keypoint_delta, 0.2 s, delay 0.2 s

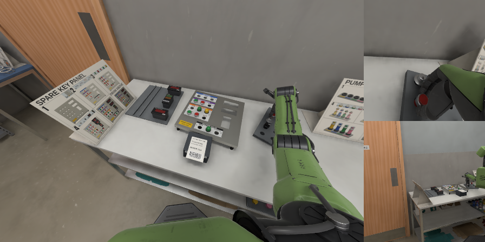R 558 538 510, 0 100 0, 91 0 41, 24, tips 15 26 125, 24 65 126, 7 65 126, -10 40 66. Base. Camera 583, 0 76 65, 100 0 0

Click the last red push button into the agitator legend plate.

R501496500514501507484501493t501510498i499494499m499497499r500500497
